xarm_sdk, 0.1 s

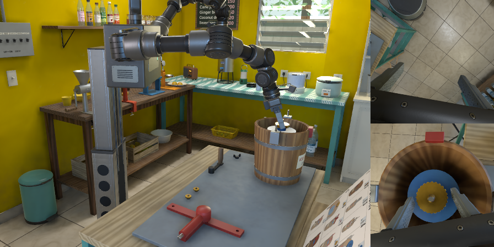R 725 -181 257, 38 -4 -93, -10 -99 0, 74. L 449 474 526, 0 0 -100, 0 100 0, 110. Base. Camera 466 -1469 640, -11 95 -30, 99 12 1
right.set_servo_cartesian([725.0, -181.5, 257.3, -180.0, -22.1, -5.8])
right.set_gripper_position(570)
left.set_servo_cartesian([448.9, 473.8, 526.1, -180.0, 0.0, -180.0])
left.set_gripper_position(850)
base.move(0.0, 0.0, 0.0)

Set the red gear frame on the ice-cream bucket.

right.set_servo_cartesian([724.7, -181.2, 268.2, -180.0, -22.1, -6.0])
left.set_servo_cartesian([448.8, 473.9, 526.2, -180.0, 0.0, -180.0])
